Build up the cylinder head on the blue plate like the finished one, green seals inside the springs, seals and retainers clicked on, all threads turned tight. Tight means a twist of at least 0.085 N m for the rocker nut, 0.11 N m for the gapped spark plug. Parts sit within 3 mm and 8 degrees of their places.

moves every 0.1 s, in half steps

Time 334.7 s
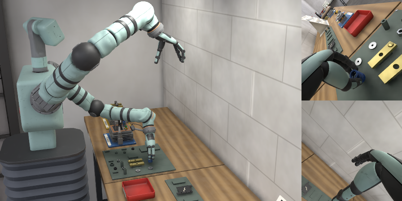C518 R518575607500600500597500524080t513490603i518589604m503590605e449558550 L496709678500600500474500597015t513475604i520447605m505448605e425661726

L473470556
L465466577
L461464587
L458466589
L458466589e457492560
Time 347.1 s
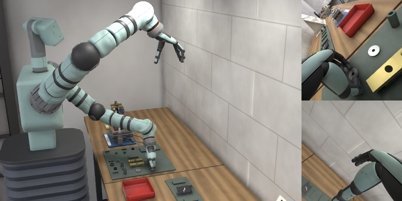C518 R518575607500600500597500524080t513490603i518589604m503590605e449558550 L497720663500600500474500597010t515477590i515446591m505464557e428662714

L497494503
L499488501m500500498
L499484501t500494498i501507498m500500498
L497484500
L497488500
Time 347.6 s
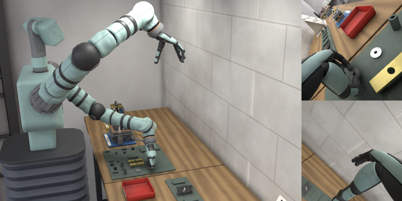C518 R518575607500600500597500524080t513490603i518589604m503590605e449558550 L497718663500600500474500597009t515477591i515447592m505464554e428662715

Lt500493497i501506497m500499499
hold
hold
L492486515
L486476532500498500500
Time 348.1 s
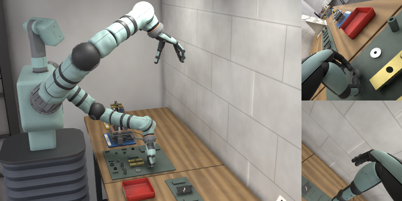C518 R518575606500600500597500524080t513490603i518589604m503590605e449558550 L496716666500600500474500596010t515477591i515446592m505463553e427662717

L477472555503494500500
L470468576503492500500e464514561
L466466590501492501500e458510567
L463466595503492503500
L463466595504490502500
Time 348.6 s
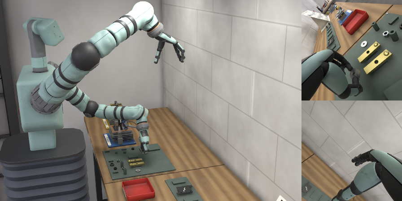C518 R518575607500600500597500524080t513490603i518589604m503590605e449558550 L488708688500600503466497594010t515477591i515446592m505463553e417665734

L465468597504490502500
L465470597503492503500
L463472598503492503500
L463472598503490500500
L465472597503490500500e452482551
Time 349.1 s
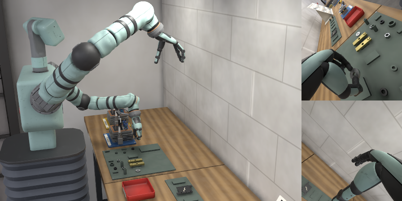C518 R518575607500600500597500524080t513490603i518589604m503590605e449558550 L479700714499600506458494590010t515477591i515446592m505463553e404661753

L465472597504492502500e455478545
L463474595504492502500e456474544
L463474595504490502500e455470543
L465476597504490502500e456470538
L465476597504490502500e458470534
